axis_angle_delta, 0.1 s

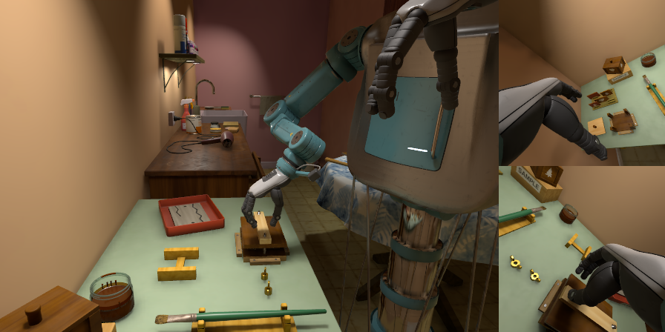R 379 -170 918, 0 1 -100, 91 -42 -1, 32, tips 15 23 124, 23 71 125, 7 70 125. L 445 247 1253, 0 0 -100, -100 0 0, 96, tips 15 12 123, 21 -106 124, 4 -106 125. Base. Camera 766 469 1279, -46 -85 -28, -88 47 1

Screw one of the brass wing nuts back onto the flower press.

right position: 2.0 4.3 -1.4; rotation: -0.53 -0.81 -0.26 0.3; gripper: 2.9; thumb: 0.0 0.1 0.0; index: 0.1 0.0 0.0; middle: 0.0 -0.1 0.0
left position: 0.0 0.0 0.0; rotation: -0.89 -0.30 -0.34 0.1
base: 0.0 0.0 0.0
